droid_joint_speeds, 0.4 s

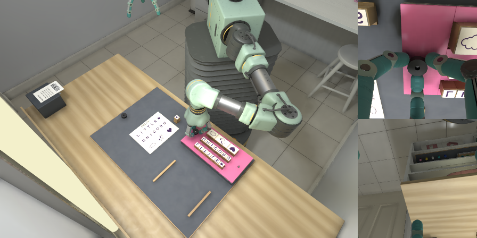R joints 110 36 -78 107 -118 137 115, 423 -158 236, 0 0 -100, 0 100 0, 142, tips 0 -82 147, 71 41 147, -71 41 147. L joints 100 100 -92 132 -127 119 153, 258 462 53, 0 0 -100, -95 32 0, 24, tips 0 20 146, 17 -10 147, -17 -10 146. Torso joints 259. Base. Camera 383 967 882, -6 -57 -82, -99 13 -1

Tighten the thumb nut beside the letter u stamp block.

[0.01, 0.00, 0.00, -0.01, 0.00, 0.00, 0.00, 0.00, 0.000, 0.000, 0.000, 0.000, 0.000, 0.000, 0.000, 0.000, 0.000, 0.02, 0.00, -0.02, 0.00, 0.00, 0.01, -0.44, 0.95, 0.000, -0.008, -0.004, -0.014, 0.007, -0.009, 0.012, 0.007, -0.006, -0.003, 0.000, 0.000, 0.000]
